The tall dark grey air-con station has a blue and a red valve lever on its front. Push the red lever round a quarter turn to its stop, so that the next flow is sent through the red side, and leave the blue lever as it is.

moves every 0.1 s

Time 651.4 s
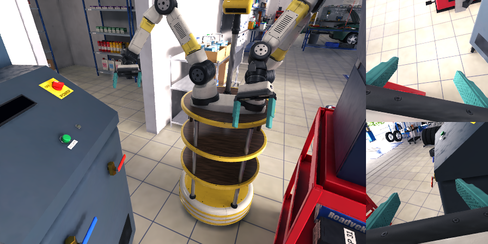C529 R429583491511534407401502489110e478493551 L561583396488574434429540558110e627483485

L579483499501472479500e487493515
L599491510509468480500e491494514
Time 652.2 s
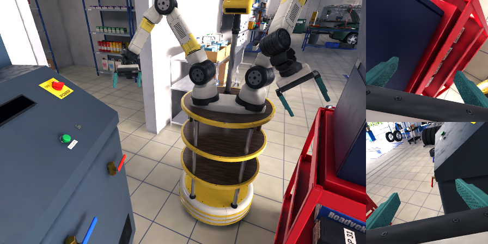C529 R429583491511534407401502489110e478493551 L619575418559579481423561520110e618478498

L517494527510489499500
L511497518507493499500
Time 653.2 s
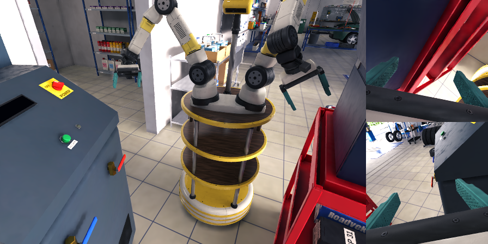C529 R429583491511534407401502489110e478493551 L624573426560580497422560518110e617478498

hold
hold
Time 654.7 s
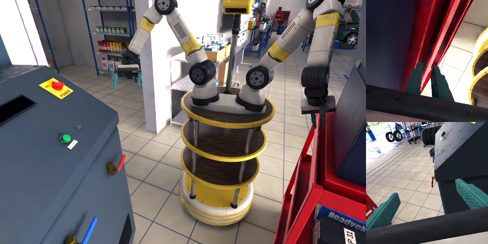C529 R429583491512534407401502488110e478493551 L651608437547586521418534546018e641488483

L514522509508503503500
L509515507505502502500
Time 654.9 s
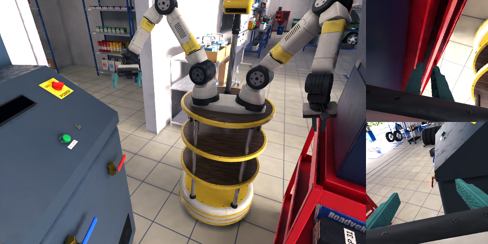C529 R429583491511534407401502488110e478493551 L653613438545586525418529550018e646492480

L506509504
L503505502501501500500
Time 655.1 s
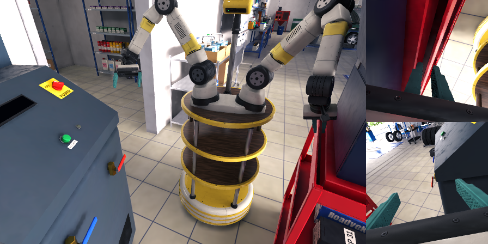C529 R429583491511534407401502489110e478493551 L654614439545586525418528550018e648493479

hold
L501500501
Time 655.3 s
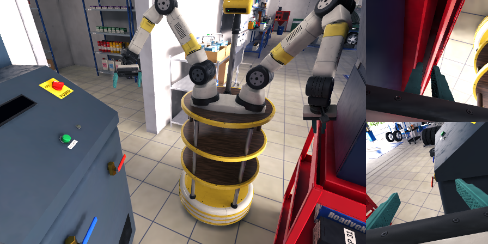C529 R429583491511534407401502489110e478493551 L654615439545585526419528551018e649494478

hold
hold
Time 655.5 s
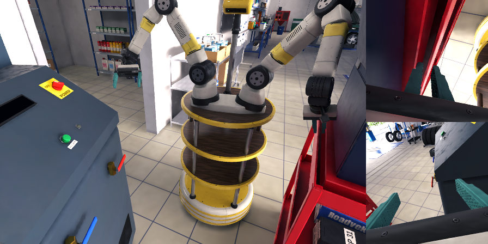C529 R429583491511534407401502489110e478493551 L654615439545585526419528551018e649494478

L502505503
L505511505
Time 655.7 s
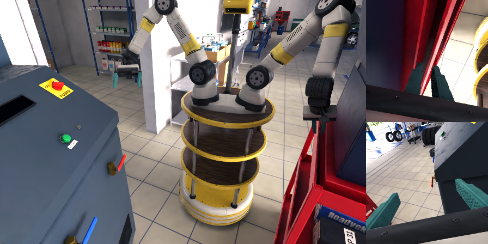C529 R429583491511534407401502489110e478493551 L655616440545585526419528551018e649494478

L507514505
L508514505
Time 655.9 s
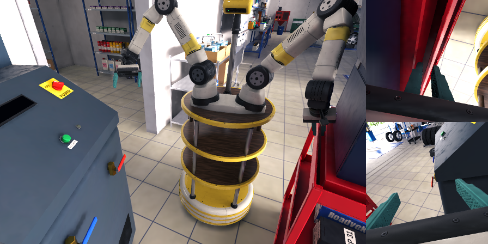C529 R429583491511534407401502489110e478493551 L656620441545585526419528551018e651496477

L507512505
L505510504499500501482
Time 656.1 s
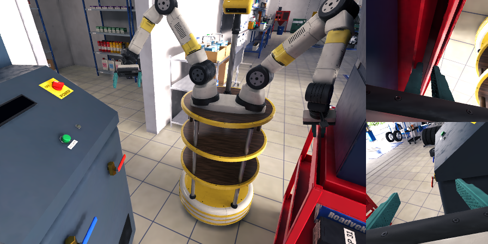C529 R429583491511534407401502489110e478493551 L658622441545586525419528551018e652497476

L504507503
L503504502
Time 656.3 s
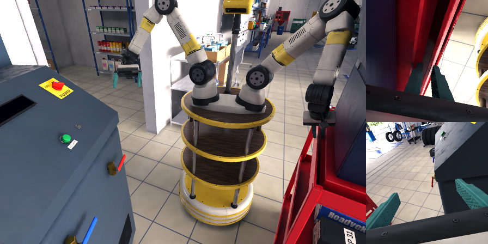C529 R429583491511534407401502489110e478493551 L658624442544586525418527551011e653498476

hold
hold
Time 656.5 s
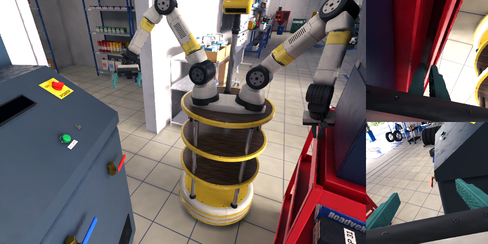C529 R429583491511534407401502489110e478493551 L658624442543586526418525551011e654498476

hold
L504501500
L503501500
L502501501499499497500
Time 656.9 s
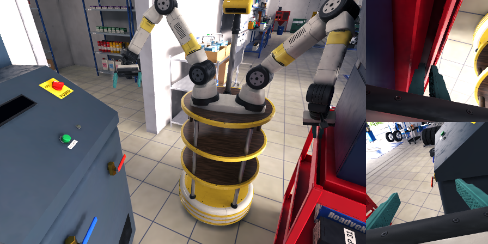C529 R429583491511534407401502489110e478493551 L658624442543586526418525552011e654498476

L499501503
L495501505499498497500
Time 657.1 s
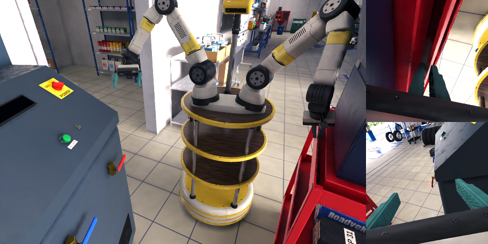C529 R429583491511534407401502489110e478493551 L658624442543586526418525552011e653498476

L491501508499497497500e499501496
L486501511499497498500e499501496
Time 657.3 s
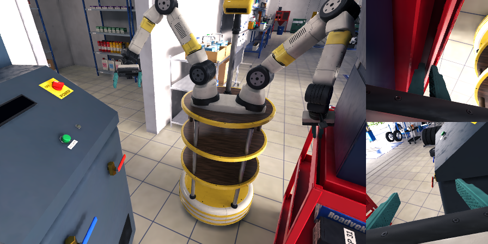C529 R430583491511534407401502489110e478493551 L657624442544586525418527551011e653498476

L481501514500496499500
R499501502 L478501515
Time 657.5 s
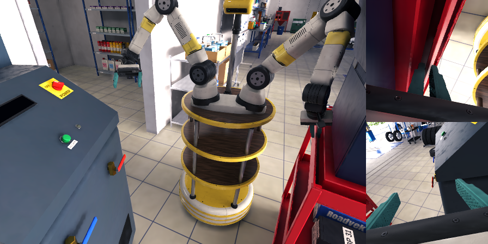C529 R430583491511534407401502489110e478493551 L655624444545586526418528549012e653497475

L477501515500497500500
L474501517502497501500
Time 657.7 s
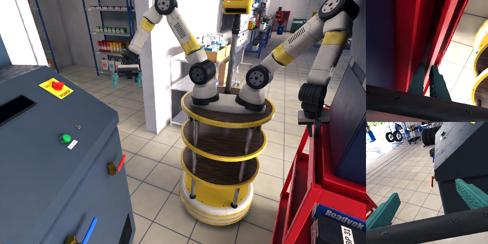C529 R429583491511534406401502489110e478493551 L655624444546585524418531548012e652498474

L470501520503496503500
L499500499500500500500
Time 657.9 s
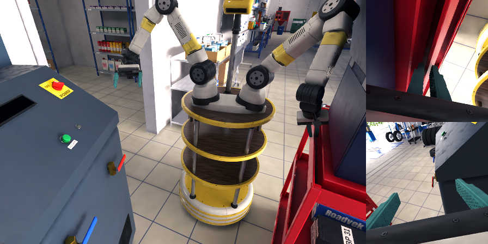C529 R430583491511534407401502488110e478493551 L654624444548585523418534547014e651498474

hold
L500500498
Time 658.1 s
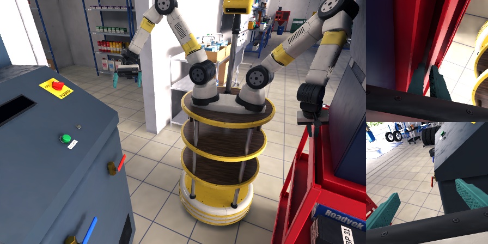C529 R429584491511534407401502489110e478493551 L654624444547585524418532548012e651497474

L500500498
R501499501
